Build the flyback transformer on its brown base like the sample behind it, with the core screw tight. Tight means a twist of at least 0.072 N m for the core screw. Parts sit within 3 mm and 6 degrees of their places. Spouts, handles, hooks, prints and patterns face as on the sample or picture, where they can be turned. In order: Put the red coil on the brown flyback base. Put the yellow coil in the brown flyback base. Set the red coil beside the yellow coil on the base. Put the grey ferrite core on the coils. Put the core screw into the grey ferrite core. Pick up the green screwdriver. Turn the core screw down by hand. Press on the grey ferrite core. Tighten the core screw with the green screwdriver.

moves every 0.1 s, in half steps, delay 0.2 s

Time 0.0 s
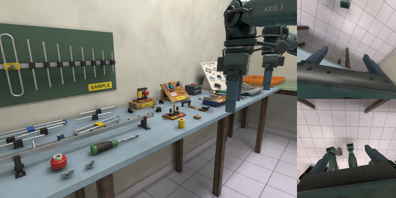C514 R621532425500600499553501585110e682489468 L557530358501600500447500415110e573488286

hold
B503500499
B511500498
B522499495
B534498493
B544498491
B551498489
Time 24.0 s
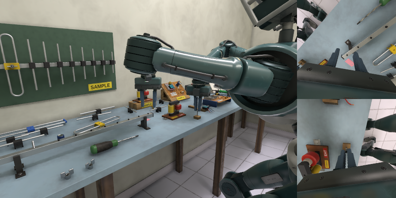C514 R563565465500600500585500448008e617487513 L500552435500600500402500521043e498497360

R458406517500502500500
R435426525
R416448532500502500500
R407472536
R410492533500502500500e443508471
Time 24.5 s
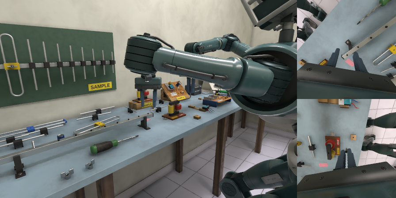C514 R549543471500600500584500446008e614481508 L500552435500600500402500521043e498497360

R433514525
R462532516
R483528509
R494516501
hold
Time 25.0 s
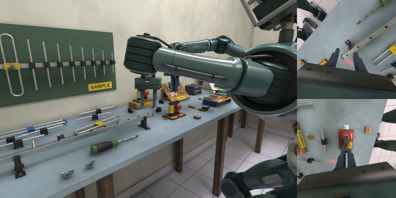C514 R534546477500600500584499445008e604484504 L500552435500600500402500521043e498497360

hold
hold
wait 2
R502518500
R502534500
R500536502
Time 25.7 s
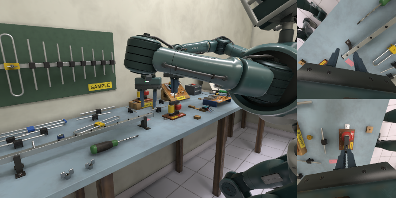C514 R534548476500600500584500445008e603485505 L500552435500600500402500521043e498497360

R500528502
R500522500
R500520500
R500520500
R498518500
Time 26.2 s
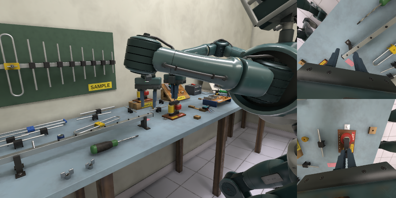C514 R534556477500600500584500445008e603489506 L500552435500600500402500521043e498497360

R500512500
hold
hold
R500508500500544500500 L486502486500502500500
R500506500500588500500e499482492 L470500468504504499500
R500506500500604500500 L453500451510512496500
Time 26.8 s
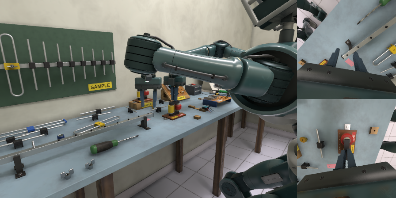C514 R534558477500600500581500442008e602489506 L500552435500600500402500522043e498498359

R500504500500604500500 L441500439515520495500
R500504500500602500500 L434500432519526493500e509522409
R500502500500602500500 L434500430521528492500e514522415
R500502500500604500500 L434500430521530490500e516524426
R500502500500604500500 L434502430518530489500e517524441
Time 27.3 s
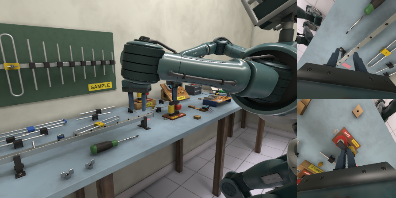C514 R534558477500600500501500400008e602484503 L486552419505599513407500537043e499503337

R500500502500602500500 L436500430518530489500e513520457
R500500502500602500500e497472482 L438500429518530487500e511516470
R500500502502602500500 L437504427518530487500
R500500502502602500500 L438512429518530485500
R500500502500602500500 L442528433514528486500
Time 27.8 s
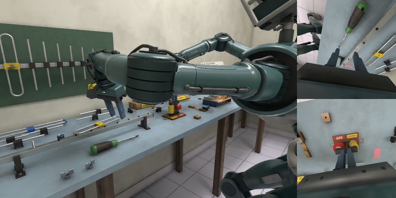C514 R534558476500600499418499443008e602478499 L468552400522593528421501562043e503508326

R502500502500602500500 L449540439512524488500
R502500502502602500500e497484484 L469548460507516493500
R502500502502600498500 L487548482502508498500
R502500502500600500500e498486486 L495534495500502500500
R502500502500594500500 L498516498
